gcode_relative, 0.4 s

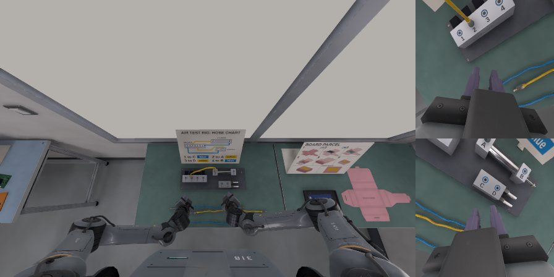R 195 -125 104, 41 1 -91, 63 -72 28, 24. L 178 130 107, 41 1 -91, -62 -73 -29, 24. Base. Head 0 69. Camera 216 0 1046, 36 0 -93, 0 -100 0

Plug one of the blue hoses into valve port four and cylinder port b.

T1 G91 G1 X-58.9 Y-48.1 Z-4.7 A-14.1 B13.8 C11.4 S23.6
T2 G91 G1 X-55.4 Y7.6 Z-6.3 A13.6 B14.2 C-11.6 S23.6
